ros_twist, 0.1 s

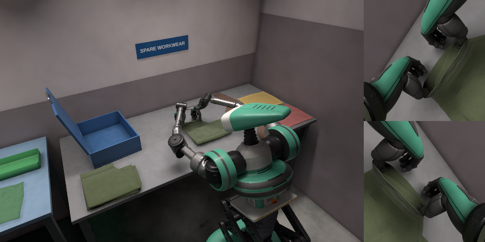R 756 -54 28, -7 -5 -100, 95 30 -8, 37, tips 15 21 125, 21 72 126, 4 72 126, -12 73 122, -27 75 109. L 755 69 25, -6 7 -100, -93 36 8, 43, tips 15 -15 124, 21 -72 125, 4 -73 125, -12 -73 122, -28 -75 110. Base. Camera -554 701 1003, 75 -36 -55, -46 -89 -4

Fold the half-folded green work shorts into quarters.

right_twist: {linear: {x: 0.045, y: -0.006, z: 0.015}, angular: {x: 0.03, y: -0.14, z: -0.08}}
right_gripper: {position: 0.036}
right_thumb: {thumb_x: 0.000, thumb_y: 0.000, thumb_z: 0.000}
right_index: {index_x: 0.000, index_y: 0.000, index_z: 0.000}
right_middle: {middle_x: 0.000, middle_y: 0.000, middle_z: 0.000}
right_ring: {ring_x: 0.000, ring_y: 0.000, ring_z: 0.000}
right_little: {little_x: 0.000, little_y: 0.000, little_z: 0.000}
left_twist: {linear: {x: 0.042, y: 0.000, z: 0.011}, angular: {x: -0.04, y: -0.14, z: 0.06}}
left_gripper: {position: 0.039}
left_thumb: {thumb_x: 0.000, thumb_y: -0.016, thumb_z: 0.002}
left_index: {index_x: 0.000, index_y: 0.000, index_z: 0.000}
left_middle: {middle_x: 0.000, middle_y: 0.000, middle_z: 0.000}
left_ring: {ring_x: 0.000, ring_y: 0.000, ring_z: 0.000}
left_little: {little_x: 0.000, little_y: 0.000, little_z: 0.000}
cmd_vel: {linear: {x: 0.000, y: 0.000}, angular: {z: 0.00}}
